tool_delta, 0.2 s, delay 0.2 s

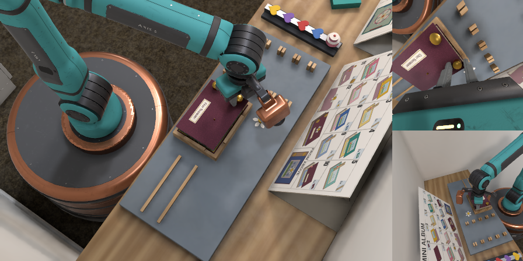R 51 1045 508, 0 100 0, 84 0 54, 28. Base. Camera 1140, -5 93 37, 100 5 0

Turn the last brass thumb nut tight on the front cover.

R500499500500500386500 B500500500
